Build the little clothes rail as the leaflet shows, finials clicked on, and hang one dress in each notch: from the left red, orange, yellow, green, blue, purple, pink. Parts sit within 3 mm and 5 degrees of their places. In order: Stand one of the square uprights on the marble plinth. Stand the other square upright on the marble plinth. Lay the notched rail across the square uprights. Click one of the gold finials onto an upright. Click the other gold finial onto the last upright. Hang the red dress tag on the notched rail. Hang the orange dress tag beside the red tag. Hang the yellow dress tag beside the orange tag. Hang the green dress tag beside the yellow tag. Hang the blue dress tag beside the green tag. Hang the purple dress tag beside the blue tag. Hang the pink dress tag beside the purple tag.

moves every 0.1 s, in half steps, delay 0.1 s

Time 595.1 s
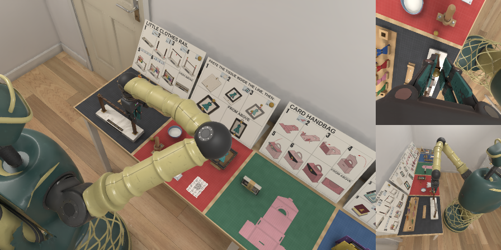C555 R448780461499600500439500421017e524689373

R499512502e491486505
R498514499e493492505
R500518497e495496506
R501518498498500499500e497500507
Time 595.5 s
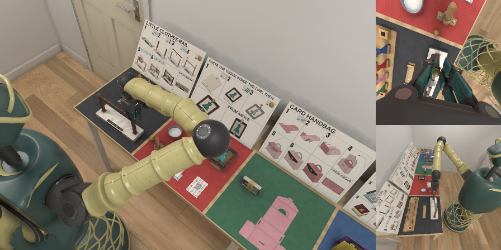C555 R448781461498600501439500421017e523687373

hold
R500506500
R500498500
R500492500
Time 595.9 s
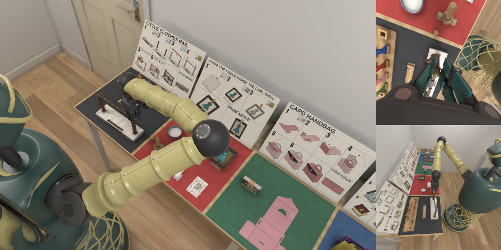C555 R448781461499600501439500421017e522686373

R500486500
hold
R500496500
hold
